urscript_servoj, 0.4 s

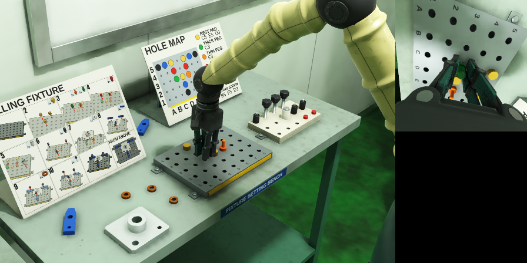R joints 149 -6 -17 108 19 -45 -92, 698 -325 59, 0 0 -100, 91 -41 0, 18. Torso joints 480. Camera 290 883 913, 29 -80 -53, -93 -36 3
servoj([2.6066, -0.1032, -0.2935, 1.8889, 0.3362, -0.7839, -1.6015])
rq_move(213)
set_torso([0.480])

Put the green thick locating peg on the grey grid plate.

servoj([2.5958, -0.0985, -0.2897, 1.8921, 0.3364, -0.7678, -1.6015])
rq_move(254)
